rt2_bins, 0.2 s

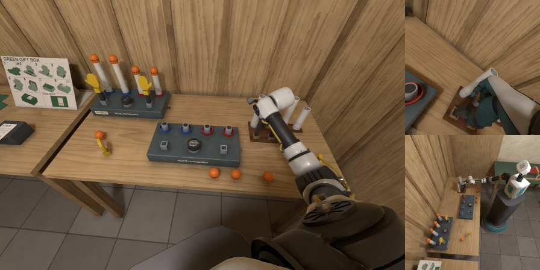R 505 -548 153, 3 -1 -100, 87 -50 3, 23, tips 15 21 124, 15 74 125, 6 44 74, -10 40 66, -21 39 60. Base. Head -25 48. Camera 65 -40 721, 60 -28 -75, -42 -91 0

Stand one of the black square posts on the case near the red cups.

0 125 121 125 128 128 125 194 128 128 128 128 128 128 128 128 128 128 128 128 128 128 128 128 128 128 128 128
